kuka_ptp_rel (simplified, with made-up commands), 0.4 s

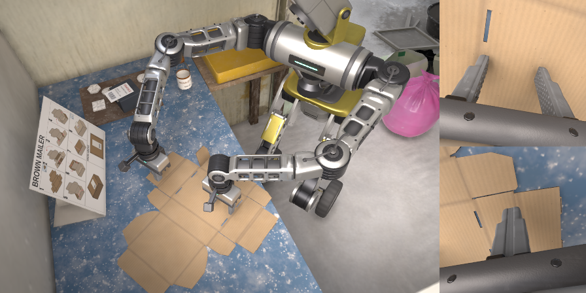R joints 98 34 -115 65 107 -72 27, 566 -249 56, 2 4 -100, 1 -100 -4, 0. L joints 79 0 -90 58 -100 84 -121, 509 -30 14, 1 0 -100, 0 -100 0, 57. Torso joints 256. Base. Camera 887 305 975, -46 -40 -79, -60 80 -5

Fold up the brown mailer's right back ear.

R: PTP_REL {A1 -8.53, A2 -6.09, A3 3.21, A4 -19.97, A5 1.72, A6 0.56, A7 -12.76}
R: GRIP(0.3)
L: GRIP(58.0)
